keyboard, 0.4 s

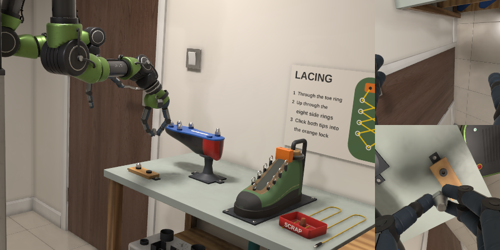R -94 340 1587, 0 100 0, -95 0 -30, 8, tips 0 -12 144, 12 14 146, -12 13 146. L -314 250 1825, 43 85 31, -68 53 -50, 126, tips 0 75 145, 12 -74 147, -12 -74 147. Base. Camera 1287, 1 19 98, 100 -6 0

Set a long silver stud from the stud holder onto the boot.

R> d82 r46 s3 q1 x8 thumb 0 0 1 middle 0 0 1
